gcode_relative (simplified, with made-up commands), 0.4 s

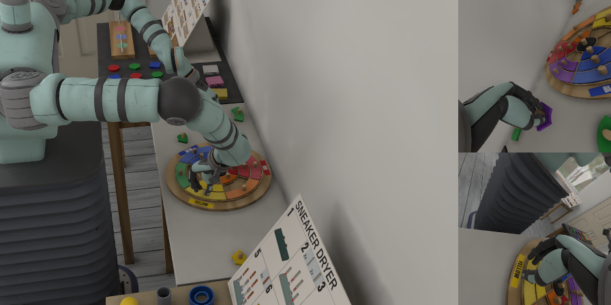R 425 -138 68, 4 -2 -100, -65 76 -4, 19, tips 13 24 104, 20 55 105, 6 55 105. L 498 211 74, 6 3 -100, -91 42 -4, 5, tips 13 -30 104, 20 -47 105, 5 -48 105. Base. Camera 245 -1246 1051, 17 78 -61, 98 -20 3

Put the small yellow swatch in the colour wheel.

T1 G91 G1 X29.9 Y-101.5 Z-0.9 A-2.2 B-4.1 C-10.6 S18.9
T2 G91 G1 X7.5 Y-91.5 Z-0.1 A1.2 B-2.9 C19.3 S0.0
